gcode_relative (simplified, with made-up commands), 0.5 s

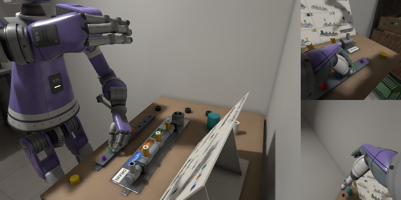R 416 -106 1316, 4 97 -24, 95 4 30, 96, tips 15 -12 123, 21 106 124, 4 106 125, -13 107 122. L 270 17 880, -16 -51 -85, -95 30 0, 2, tips 15 -34 125, 16 -58 126, 6 -44 74, -10 -40 66. Base. Camera 712 -427 1356, -46 78 -42, 87 49 -4

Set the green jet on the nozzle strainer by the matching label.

T2 G91 G1 X8.6 Y11.9 Z36.8 A0.0 B0.0 C10.1 S0.6
T2 M100 (thumb) 1.6 -5.2 -0.9
T2 M100 (index) 0.9 5.7 -0.9
T2 M100 (middle) 0.1 -0.2 -5.4
T2 M100 (ring) 0.0 -1.0 -4.9
